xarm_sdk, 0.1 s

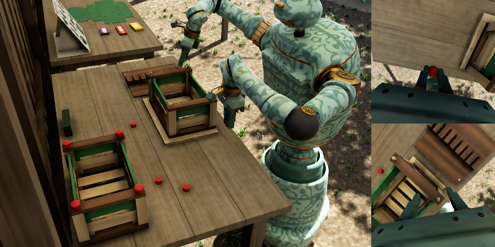R 450 -332 187, 23 -15 -96, -55 -83 0, 66. L 442 125 154, 0 1 -100, 1 -100 -1, 23. Base. Camera 918 1011 869, -27 -76 -59, -94 34 0
right.set_servo_cartesian([450.1, -332.0, 186.6, -179.9, -16.2, -33.6])
right.set_gripper_position(509)
left.set_servo_cartesian([441.6, 125.5, 153.9, -179.6, 0.2, 0.5])
left.set_gripper_position(175)
base.move(0.0, 0.0, 0.0)

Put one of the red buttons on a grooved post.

right.set_servo_cartesian([449.7, -332.0, 186.8, -179.8, -16.2, -33.6])
left.set_servo_cartesian([439.9, 77.4, 173.4, -180.0, 0.0, 0.4])
left.set_gripper_position(0)
base.move(0.0, 0.1, 0.0)
